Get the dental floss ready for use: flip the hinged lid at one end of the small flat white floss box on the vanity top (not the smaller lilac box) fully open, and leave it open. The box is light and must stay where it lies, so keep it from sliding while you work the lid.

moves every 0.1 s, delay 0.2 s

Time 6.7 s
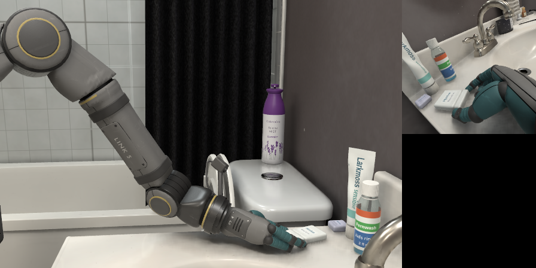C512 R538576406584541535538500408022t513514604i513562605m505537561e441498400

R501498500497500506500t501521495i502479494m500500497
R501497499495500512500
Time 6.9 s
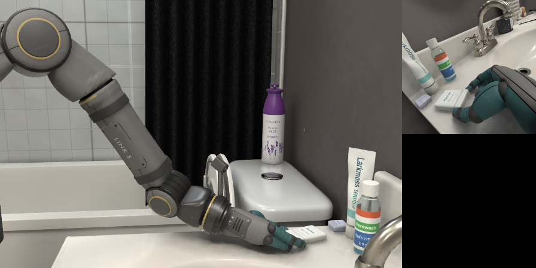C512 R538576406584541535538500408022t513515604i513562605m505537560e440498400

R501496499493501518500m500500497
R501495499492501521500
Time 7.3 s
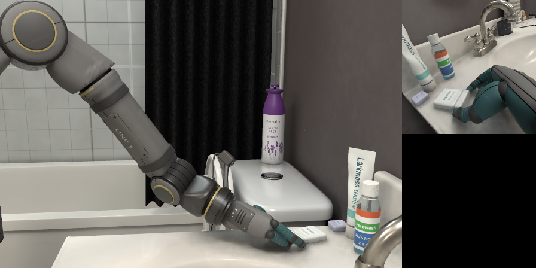C512 R538575405577557530537500407022t513515604i512562605m505537556e440494398

R503494501491499524500
R503495501491499524500
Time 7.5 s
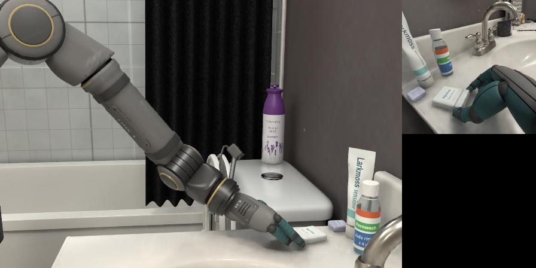C512 R538575406567570526537500407022t513515604i512562605m505537555e440493396

R503496501491499525500m500501498
R502496501490499525500
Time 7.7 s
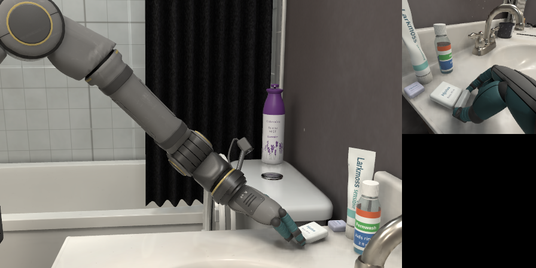C512 R538574406560577524537500407022t513515604i512562605m505537555e441492393

R502497501490500525500
R503497501491500525500
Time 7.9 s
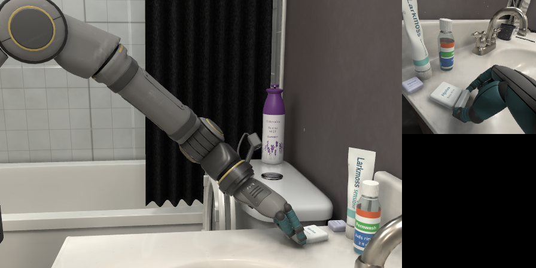C512 R538574406546587518538499407022t513515604i512562605m505538553e443494391

R503497501491500525500
R503497500492499523500
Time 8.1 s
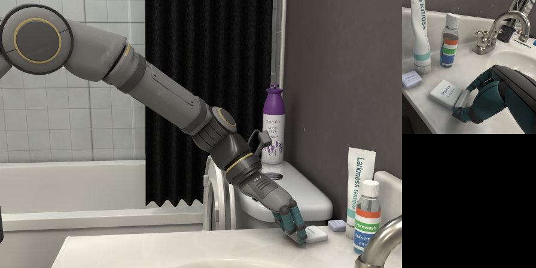C512 R538574406537592514537499407022t513515604i512562605m505538553e446498390

R503498500493499519500
R502499500495499514500
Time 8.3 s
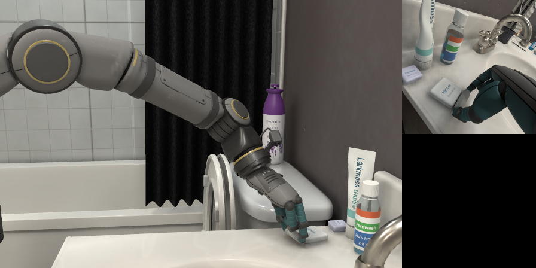C512 R538573406524597509537500407022t513515604i512562605m505538553e448506390

R500500499497500509500
R499500499
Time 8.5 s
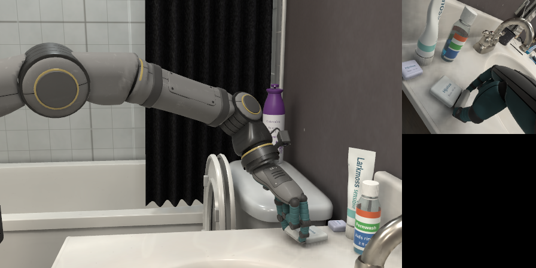C512 R539573406515599506538500407022t513515604i512562605m505538553e449515392

Rt500521495
hold
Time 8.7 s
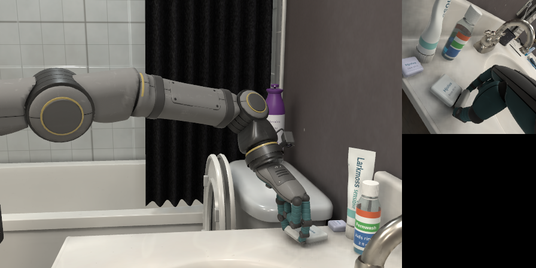C512 R538573406511599505538501407022t513515604i512562605m505538553e449521394

hold
hold
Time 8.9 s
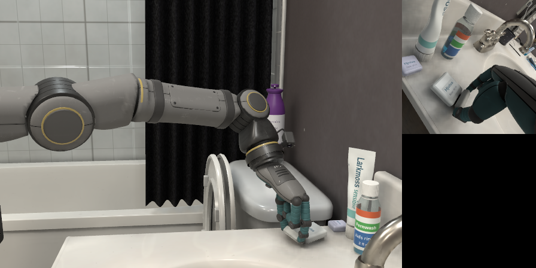C512 R538573406511599505538501407022t512515604i512562605m505538553e449523394

Rt500519496i503481496
Rt500509499i502491499
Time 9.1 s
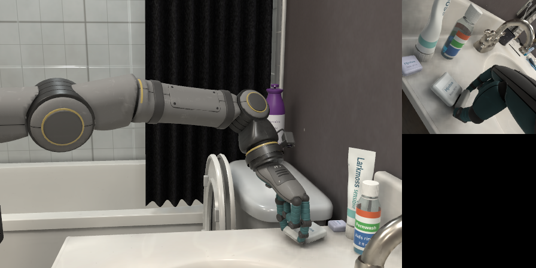C512 R538573406511599505538500407022t512515604i512562605m505538553e449523394

Rt501500500i500501500
Rt501499500
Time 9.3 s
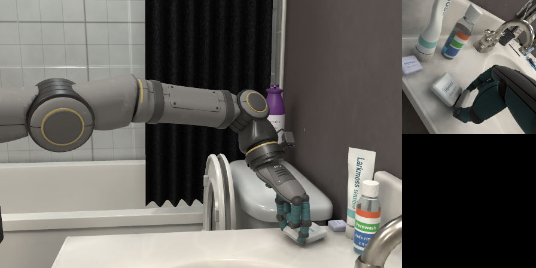C512 R538573406511599505538500407022t512515604i512562605m505538553e449523394

Rt500498500i499502500
Rt500498500i500502500
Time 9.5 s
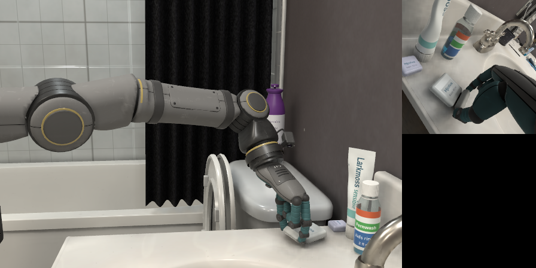C512 R538573406511599505538500407025t512513604i512564605m505538553e449523394

Rt500496500i500503500
Rt500495500i500506500m500499504
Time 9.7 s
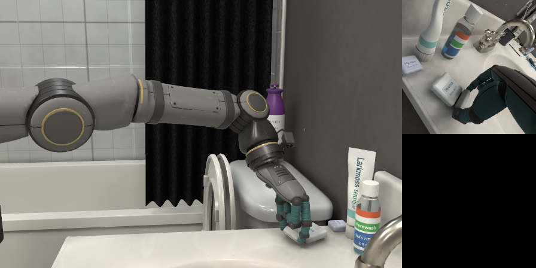C512 R538573406511599505538500407026t512512605i511564605m505538553e449523394

Ri501505500m500500505
Rt500498500m500500505
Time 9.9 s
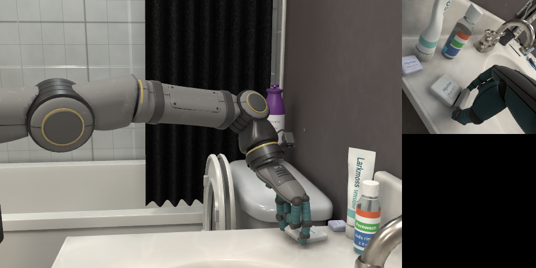C512 R538573406511599505538500407030t512510605i512567605m505538554e449523394

Rm500500505
R501499500501500497500m500499504
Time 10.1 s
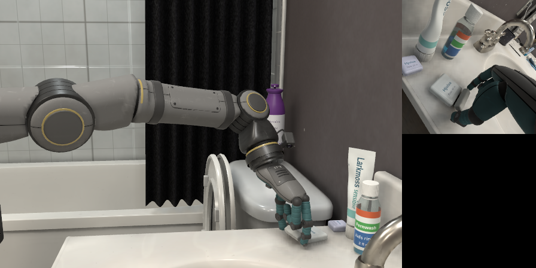C512 R538573406511599505538500407033t512508605i512570605m505538557e449523394

R500499500503500492500m500499504
R499499499504500488500
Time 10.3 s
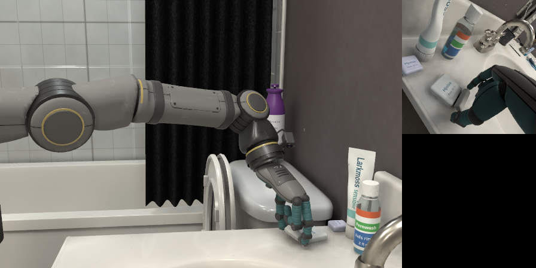C512 R538573406511599505538500407033t512508605i513570605m505537560e449521394

R496500497506500484500
R495500497508500482500
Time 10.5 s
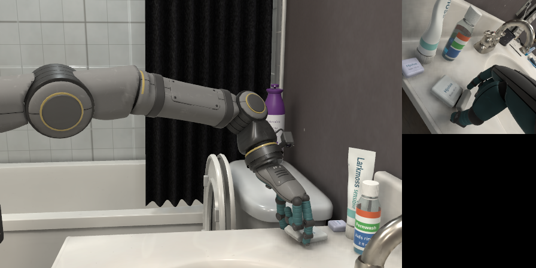C512 R539573406517598507538500407033t512508604i513570605m505536562e449512392

R495501497509500480500
R495501497509500479500
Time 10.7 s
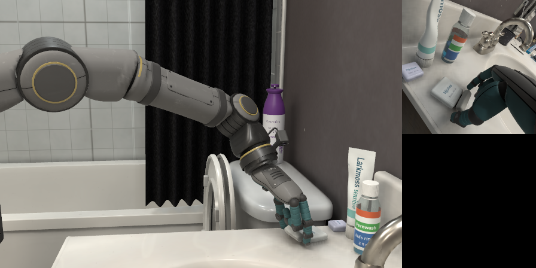C512 R539573406527596510538499407033t512508604i513570605m505536562e448504390

R495502498509500479500
R496502498509500479500
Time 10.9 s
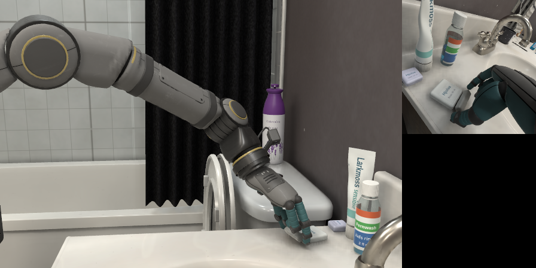C512 R538573406538591515538499407033t512508604i513570605m505536562e446498389

R496503498509500479500e485486516
R496503498509500478500
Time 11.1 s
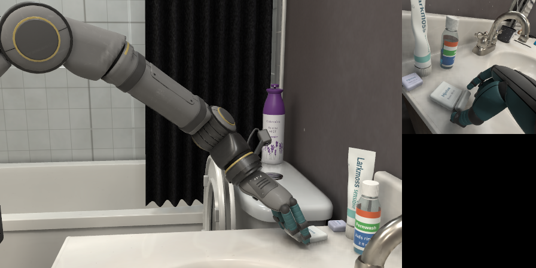C512 R538573406551583520538499407033t512508605i513570605m505536562e443494390

R497503498509500478500
R497502498509500478500
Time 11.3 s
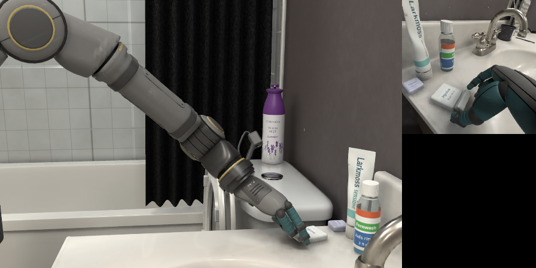C512 R538574406558578523538499407033t512508605i513570605m505536562e441492393

R497502498510500478500
R498502499510500478500
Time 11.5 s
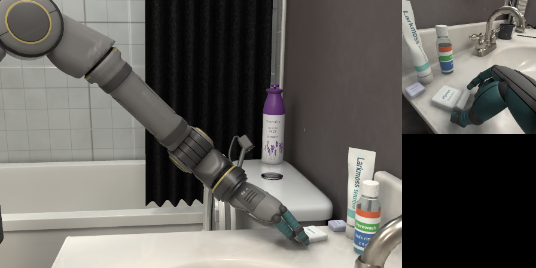C512 R538574406567569527538499407033t512508605i513570605m505536562e439492397

R498503499510500478500
R499503500509500478500
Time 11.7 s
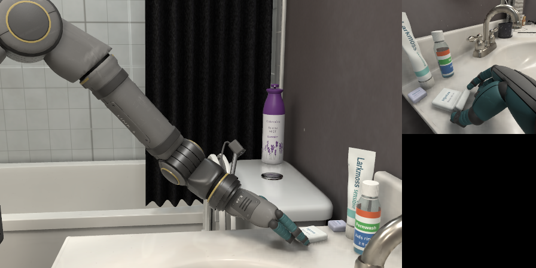C512 R538574405575559530538499407033t512508605i513570605m505536562e438493400

R499502500509500479500
R499502500508500482500
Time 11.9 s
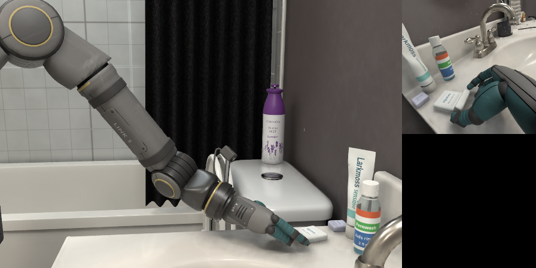C512 R538574405581548533538500407033t512508605i513570605m505536562e438495401

R499501499506500488500
hold
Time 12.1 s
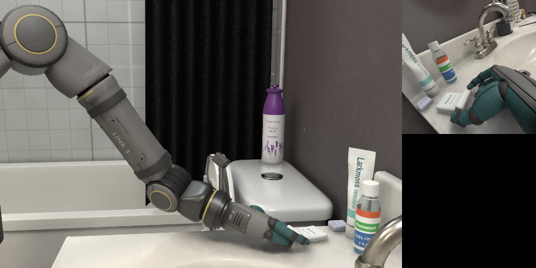C512 R538574406586537535538500407033t512508605i513570605m505536562e439498403

R500500500
hold
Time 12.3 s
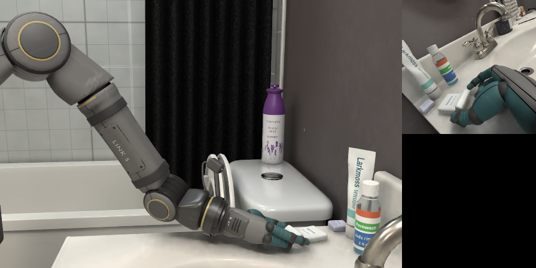C512 R537574406588532536538500407033t512508605i513570605m505536562e439499403

hold
Ri500499500
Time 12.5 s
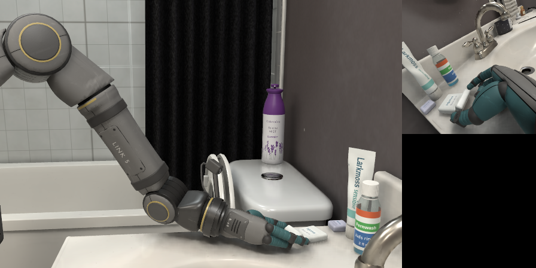C512 R537574406588531536538500407033t512508605i513570605m505536562e439500403

Rt501505500i500495500
hold
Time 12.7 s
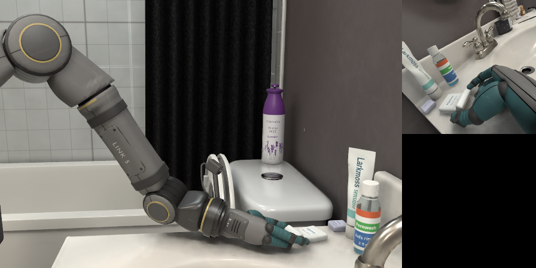C512 R538574406588531536538500407033t512508605i513570605m505536562e439500403

Ri500495500
Rt500504500i500495500
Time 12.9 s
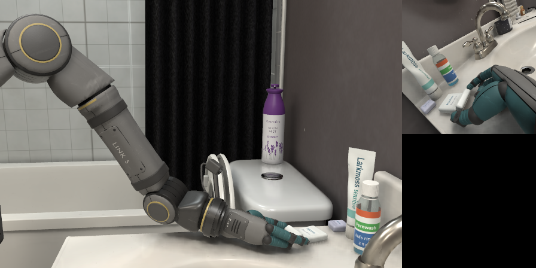C512 R538574406588531536538500407028t513511605i513567605m505536562e439500403

Rt500504500i500495500
Rt500504500i500495500
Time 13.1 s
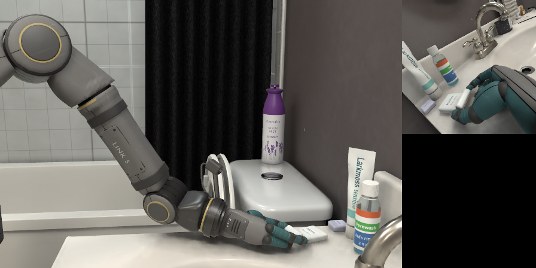C512 R538574406588531536538500407025t513513605i513564605m505536562e439500403

Rt500503500i500497500
Rt500509499i501492499m500500498
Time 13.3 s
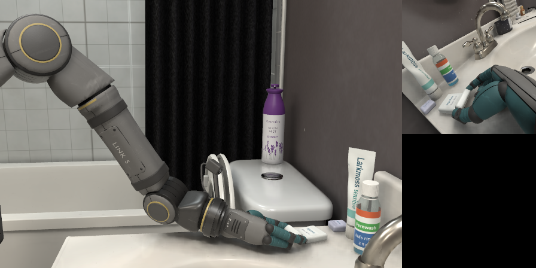C512 R538574406588531536538500407024t513513605i512563605m505536562e439500403

Rt501514497i502486497m500500497
Rt501515497i502485497
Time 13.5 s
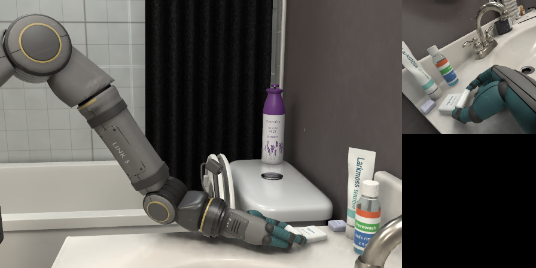C512 R537574406588531536538500407023t513514605i512563606m505536562e439500403

R500499499499500502500t501516497i502483496m500500497
R500498499497500507500m500500497
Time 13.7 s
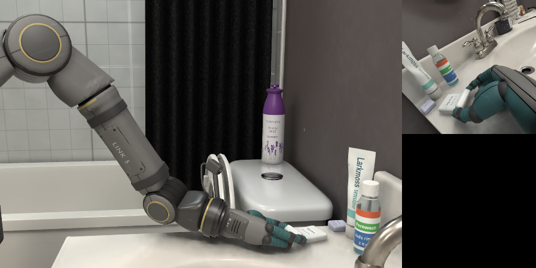C512 R538574406588531536538500407022t513515604i513562605m505537560e439500403

R501496499495500513500
R502495499492500519500m500500497
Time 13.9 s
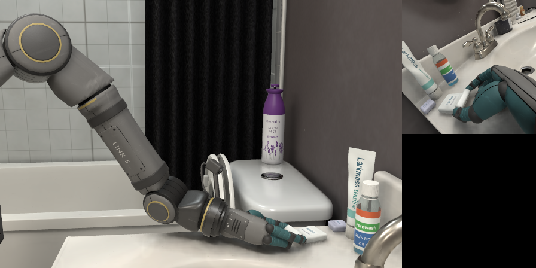C512 R537574406587534535538500407022t513515604i513562605m505537558e439499403

R503494500491500522500
R503494501491500524500
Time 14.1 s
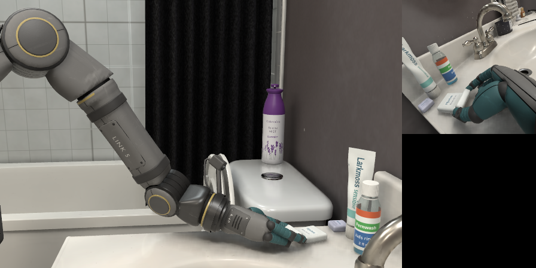C512 R538574406583546533537500407022t513515604i513562605m505537556e438496402

R504494502491499524500m500500498
R504495502491499525500
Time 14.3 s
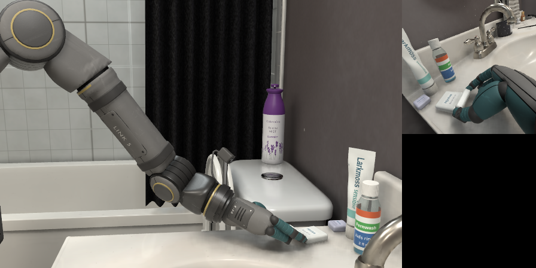C512 R538573405578555531537500407022t513515604i513562605m505537556e438494400

R505495502490499525500
R504495502490499525500m500501498
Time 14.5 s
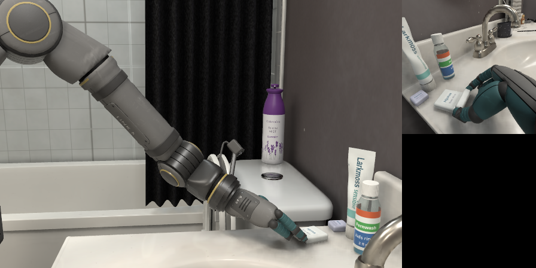C512 R538573406570566528537500407022t513515604i513562605m505537554e438492398

R504496502490499525500
R504497501490499526500
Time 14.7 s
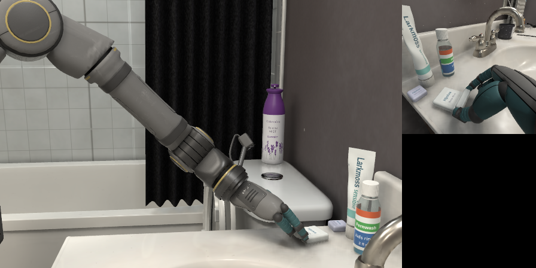C512 R539572406558579523537499407022t513515604i513562605m505537553e440492395

R504498501490499526500
R504498501491500526500
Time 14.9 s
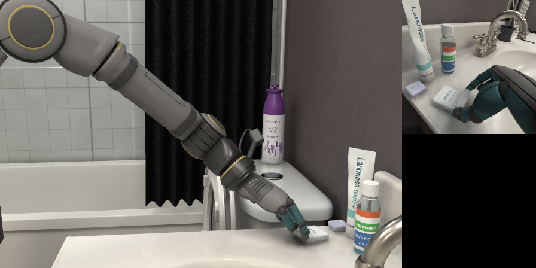C512 R539572406549585519537499407022t513515604i513562605m505538553e443494392

R504498501492500524500
R503499501493500520500
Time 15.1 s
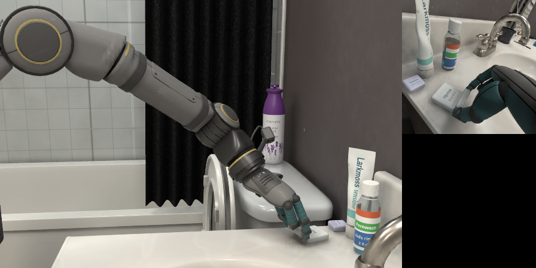C512 R540572407537592514538499407022t513515604i513562605m505538552e446499391

R501499500495499515500
R500500499
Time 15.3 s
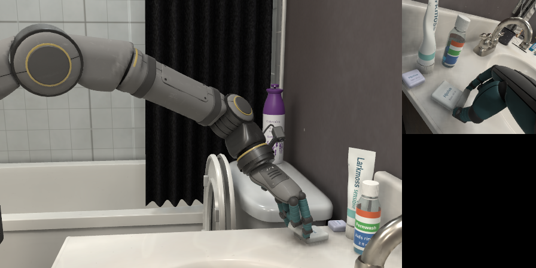C512 R540572407525596510537500407022t513515604i513562605m505538552e448507391

hold
hold
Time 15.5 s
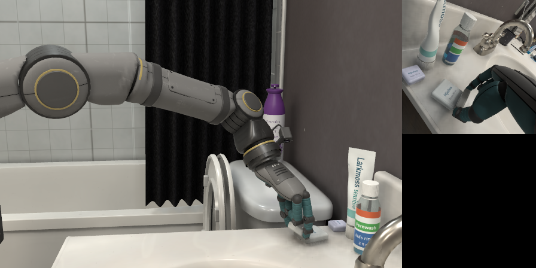C512 R540572407518598508538501407022t513515604i513562605m505538552e449512392

hold
hold
